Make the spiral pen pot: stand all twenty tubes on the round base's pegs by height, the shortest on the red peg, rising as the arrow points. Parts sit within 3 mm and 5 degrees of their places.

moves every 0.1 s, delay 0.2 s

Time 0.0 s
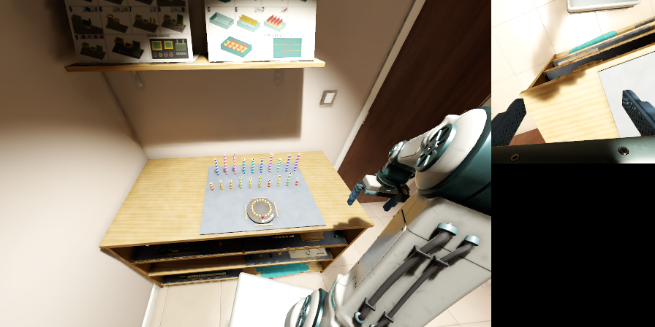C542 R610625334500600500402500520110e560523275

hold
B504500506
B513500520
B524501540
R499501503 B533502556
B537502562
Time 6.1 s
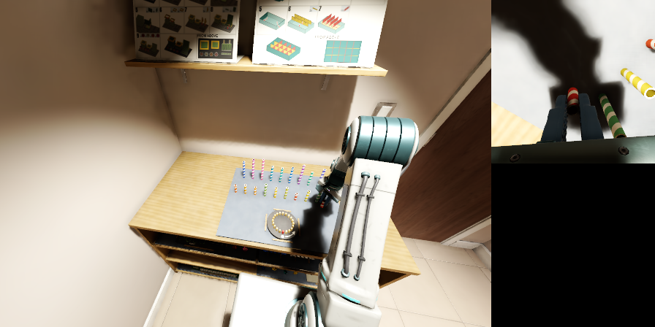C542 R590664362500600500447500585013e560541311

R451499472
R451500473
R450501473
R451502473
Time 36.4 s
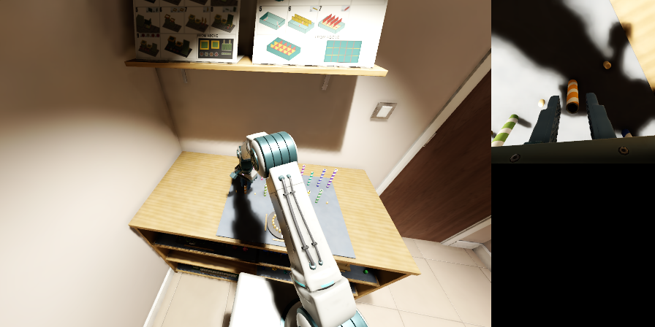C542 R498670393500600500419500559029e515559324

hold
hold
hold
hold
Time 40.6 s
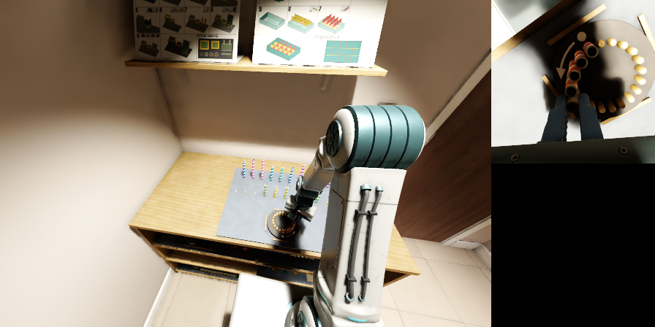C542 R554667342500600500419500559012e544531299

hold
hold
hold
R501490499
R502481500500499500500
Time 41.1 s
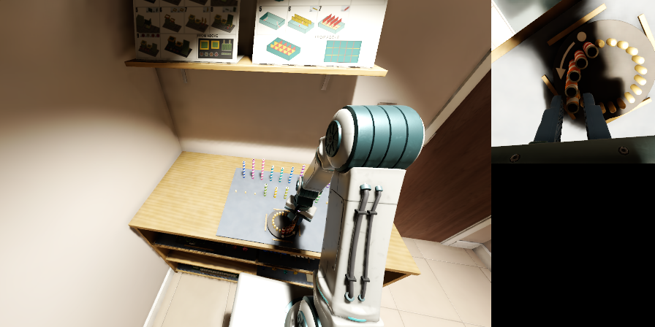C542 R554667342500600500419500559022e544531299

R499478508500498500500
R496482519500497500506
R491487531500495500500
R488492539500493500500
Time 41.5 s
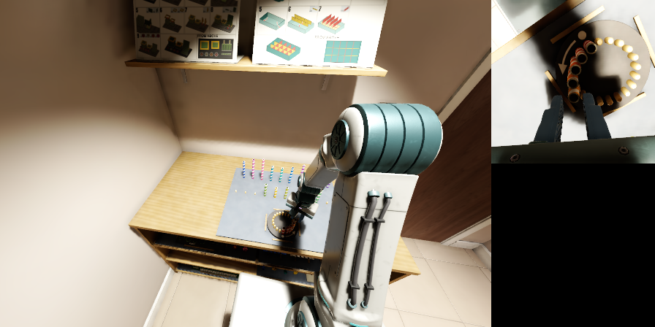C541 R554661343500600500419500558022e544529294

R485496545500491500500
R483500549500491500500
R483502550500490500500
R483504549500490500500
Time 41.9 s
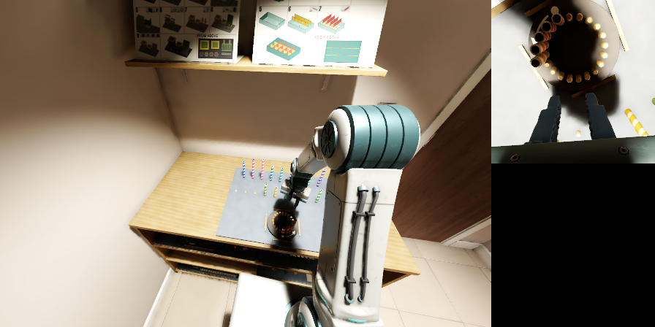C542 R549657358500600500413500550028e542532299

R485506545501491500500
R487507539501492500500
R491508529501494500500
R495507520501496500500
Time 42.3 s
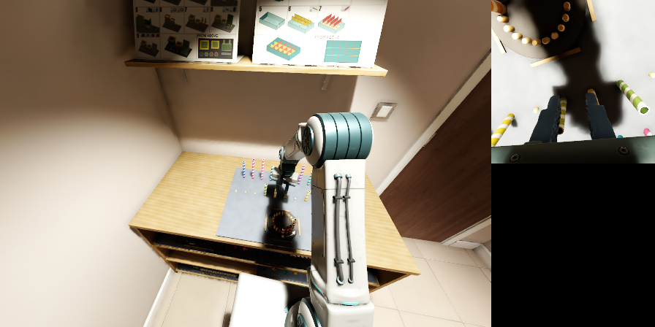C542 R542659378500600499407500537028e540541312

R498505510
hold
R500500500500500500500
hold
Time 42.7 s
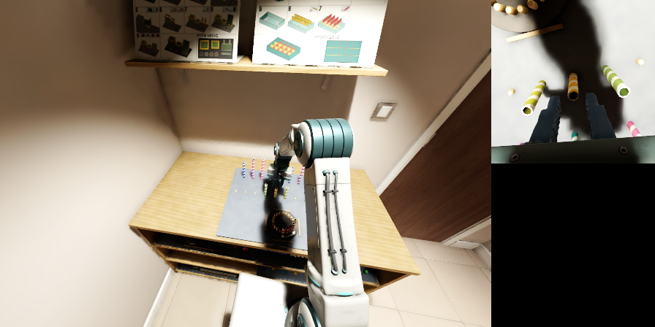C542 R539662387500600500405500531028e539546318

hold
R500507500
R500514500e496507507
R500517500
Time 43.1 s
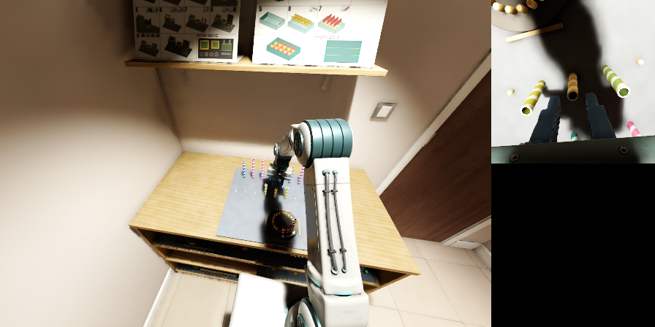C542 R539662388500600500405500531028e539546319

R500515500
hold
R500503500
hold
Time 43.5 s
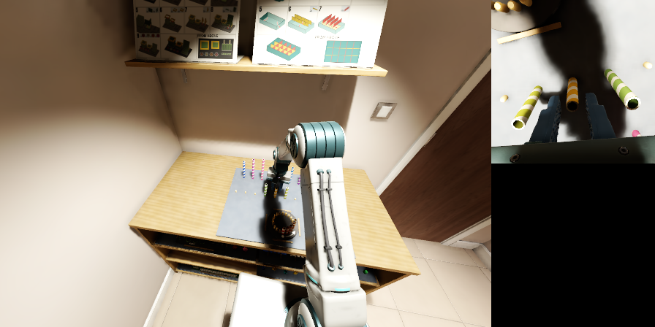C542 R539669388500600500405500531028e538550321

R500500500500500500482
hold
hold
hold
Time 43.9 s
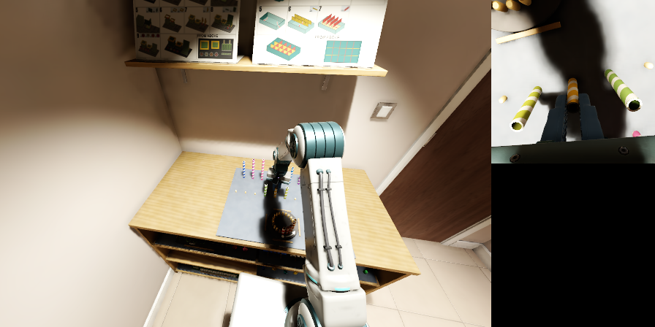C542 R539669388500600500405500531013e538550322

R500500500500500500497
R500500499500500500497
R500500499500500500497
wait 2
R500490501
R501481500
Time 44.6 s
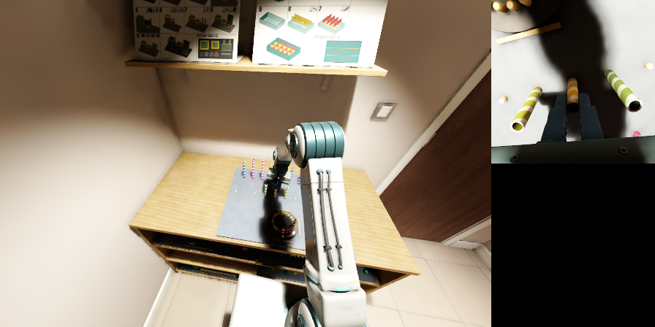C542 R539669387500600500405500531013e538550322

R503478492
R507481483
R511485473
R515488466
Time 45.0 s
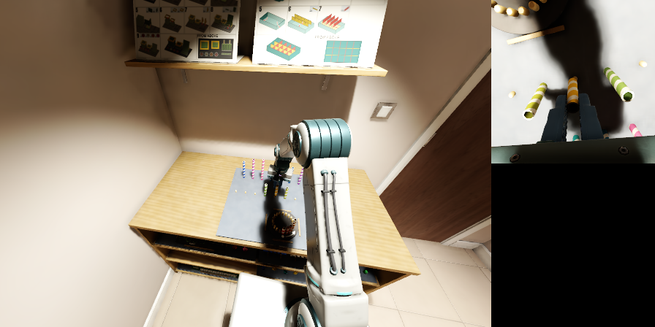C542 R540662385500600500405500531013e538546318

R517491460
R519493456
R519496454
R519498455
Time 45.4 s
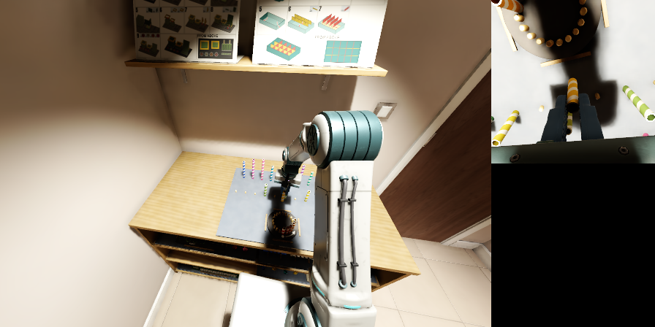C542 R546657371500600500405500531013e541537308

R517501459
R515504464
R512507472
R508508481
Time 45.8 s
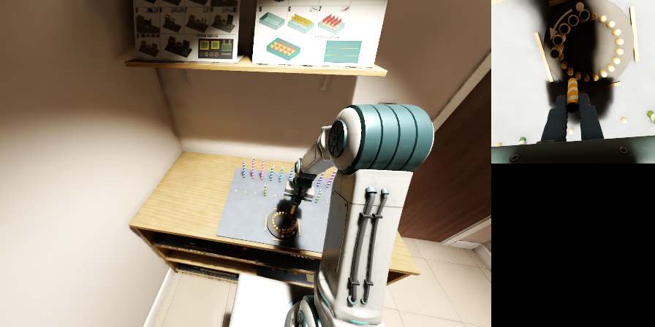C542 R554657353500600501405500531013e545530297

R504505491
hold
R500500500
hold
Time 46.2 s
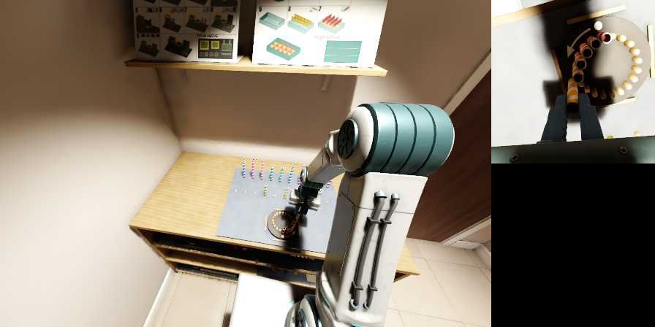C542 R557659346500600500405500531013e547529294

hold
R497501499
R494501498
R494501498
R496501499
R498503500
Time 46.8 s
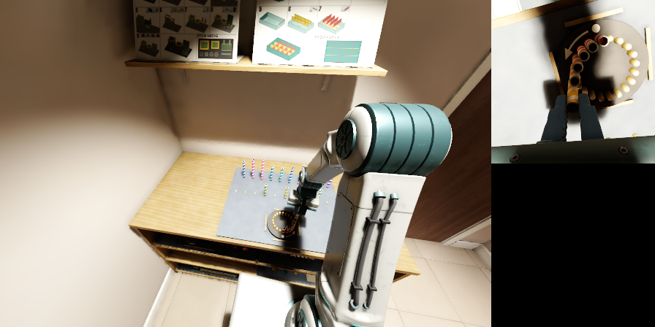C542 R556659345500600500405500531013e546529294

R499505500
R499507500
R500509500
R500511500
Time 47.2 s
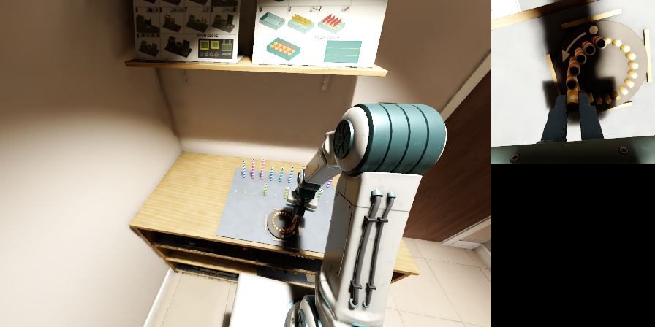C542 R555661345500600500405500531013e546529295

R500512500
R500508500
hold
hold
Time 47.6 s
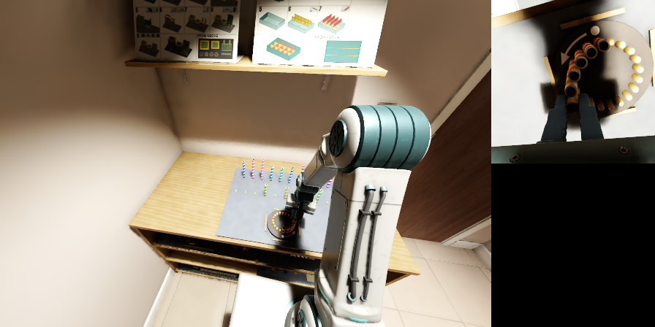C542 R555666345500600500405500531013e546531298

R500500500500500500510
hold
hold
hold
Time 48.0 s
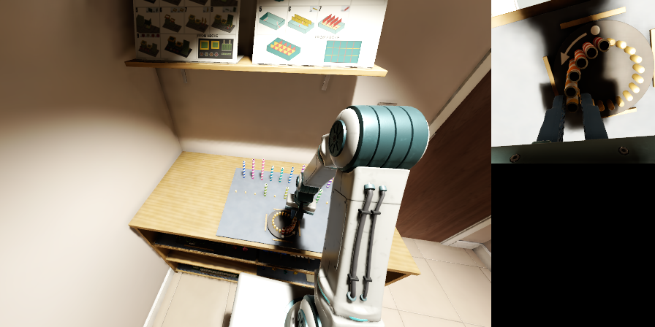C542 R555666345500600500405500531022e546531299

hold
hold
R500489499
R501480501500499500500
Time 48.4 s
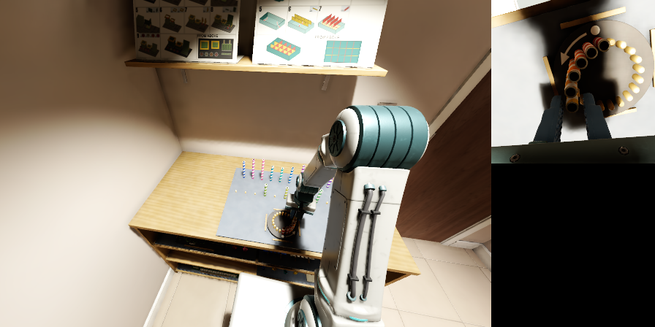C542 R555666345500600500405500531023e546531299

R507477509500498500500
R514482520500496500506
R522488532500493500500
R528493539500491500500
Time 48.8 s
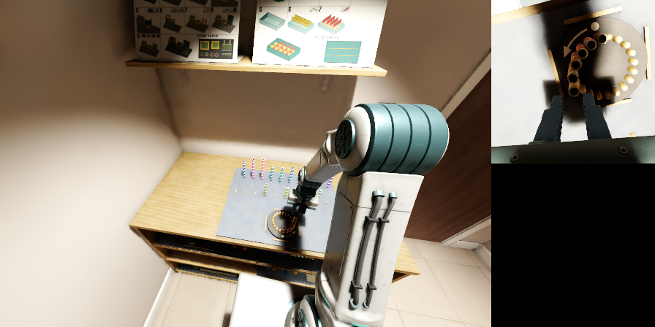C542 R557658348500600500404500529023e546529295

R532499543500489500500
R533503545500488500500
R531506543500489500500
R527507539500490500500
